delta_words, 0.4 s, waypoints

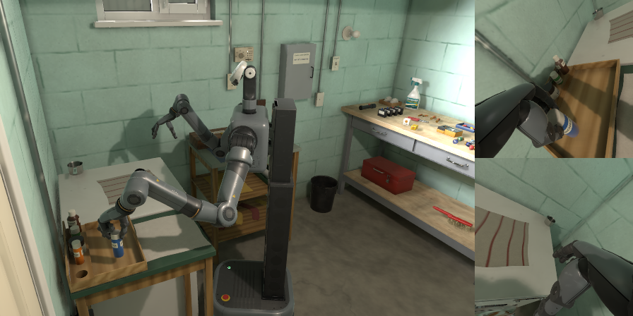R -393 695 1819, 0 100 0, -100 0 6, 96, tips 17 -13 122, 29 106 123, 6 107 125, -18 107 121. L -414 755 1008, -1 100 1, 98 1 -20, 27, tips 16 -26 123, 26 -70 125, 6 -68 124, -13 -41 57. Base. Camera 886, 1 41 91, 100 -1 0

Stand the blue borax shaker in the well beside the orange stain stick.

R left 1 L left 66 up 15 near 61 tipaway 0 close 15t504469488i499517495m500514494r500500500 B500500500
